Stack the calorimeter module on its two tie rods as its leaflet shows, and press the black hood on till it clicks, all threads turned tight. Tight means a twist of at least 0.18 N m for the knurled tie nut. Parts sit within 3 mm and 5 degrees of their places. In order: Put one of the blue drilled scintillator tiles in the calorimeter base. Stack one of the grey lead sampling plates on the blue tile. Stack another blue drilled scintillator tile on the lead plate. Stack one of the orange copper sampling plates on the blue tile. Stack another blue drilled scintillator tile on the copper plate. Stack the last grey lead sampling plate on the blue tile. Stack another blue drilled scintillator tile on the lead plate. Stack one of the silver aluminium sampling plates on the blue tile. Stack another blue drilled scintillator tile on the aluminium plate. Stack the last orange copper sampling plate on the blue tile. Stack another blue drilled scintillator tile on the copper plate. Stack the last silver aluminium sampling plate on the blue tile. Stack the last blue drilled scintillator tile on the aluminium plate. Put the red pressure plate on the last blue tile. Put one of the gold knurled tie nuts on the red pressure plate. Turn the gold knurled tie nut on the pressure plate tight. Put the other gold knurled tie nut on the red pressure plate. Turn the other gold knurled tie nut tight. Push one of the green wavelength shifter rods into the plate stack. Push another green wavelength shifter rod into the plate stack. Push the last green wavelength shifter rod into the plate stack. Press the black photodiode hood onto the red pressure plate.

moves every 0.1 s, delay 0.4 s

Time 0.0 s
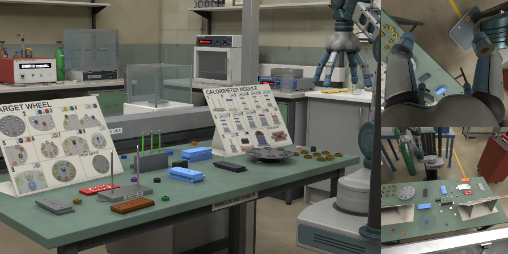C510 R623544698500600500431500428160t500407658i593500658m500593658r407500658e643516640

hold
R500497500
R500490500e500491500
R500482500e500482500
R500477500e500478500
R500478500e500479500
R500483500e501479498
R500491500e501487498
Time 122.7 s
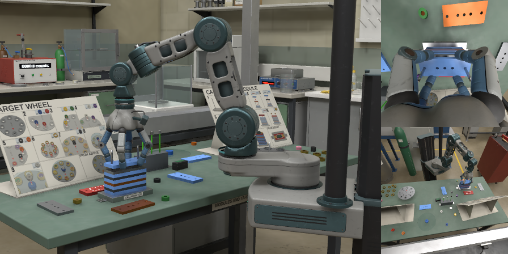C510 R451601657500600500400500506070t500456657i544500657m500545657r455500657e515507641

Rm498475492
Rt500511498i482500495m498481495r519500495
Rt500504500i494500499m499493499r507500499
Rt500499500i501500500m500501500r499500500
Rt500497500i503500500m500503500r497500500
Rt500495500i505500500m500505500r495500500
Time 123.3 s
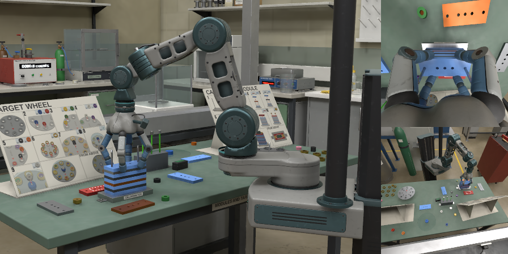C510 R451603657500600500400500506070t500456657i544500657m500545657r455500657e514507641

Rt500485500i515500500m500514500r486500500
Rt500486500i515500500m500515500r485500500
Rt500492500i509500500m500509500r491500500
Rt500499500i502500500m500502500r498500500
hold
R500498500
R500488500
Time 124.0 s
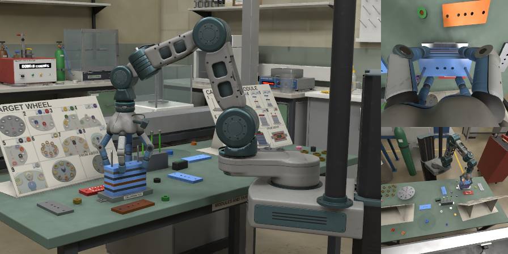C510 R451604657500600500400500506097t500441657i558500658m500558658r442500658e514507641

R500477500
R500465501
R500460500
R502466496
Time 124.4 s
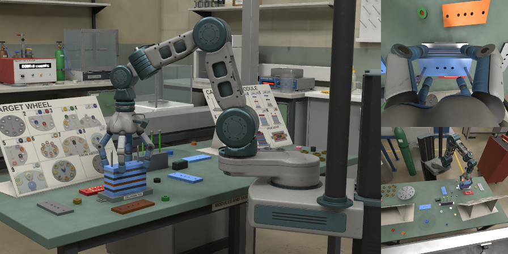C510 R451603657500600500400500506101t500440657i560500658m500560658r440500658e514507641

R506476488500499500500
R512483472
R518488457500498499500
R520496447500498499500
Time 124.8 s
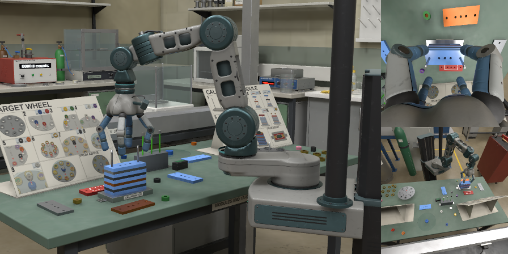C510 R451588657499600500400499506101t500440657i560500658m500560658r440500658e519506640

R516506446500498500500
R510524454500497500500
R504540465499497499500
R499551480499498499500
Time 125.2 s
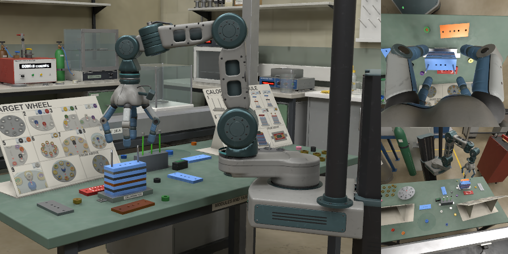C510 R457582644500600500400500504101t500440657i560500658m500560658r440500658e526505635

R497553492499498500500
R497543499
R498529502500498501500
R499515502
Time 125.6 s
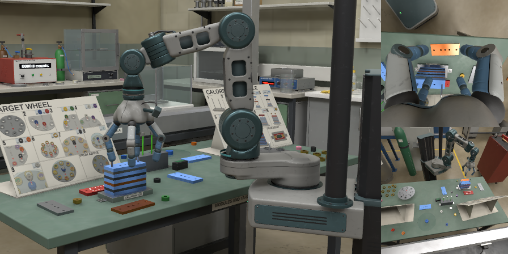C510 R460591627500600501400500501101t500440657i560500658m500560658r440500658e529505628

hold
R500500501
hold
hold
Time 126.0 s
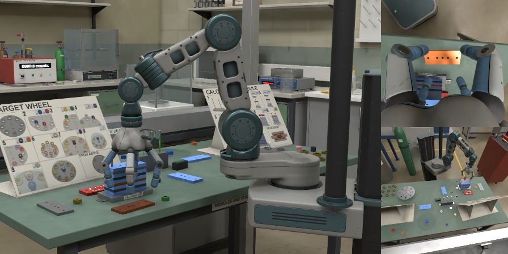C510 R459609625500600500400500499101t500440657i560500658m500560658r440500658e520506627

R500508503t500505500i495500500m500495500r505500500
R501518505
R501525505t500501500i499500500m500499500r501500500
R501527503t500506499i491500499m500491499r509500499
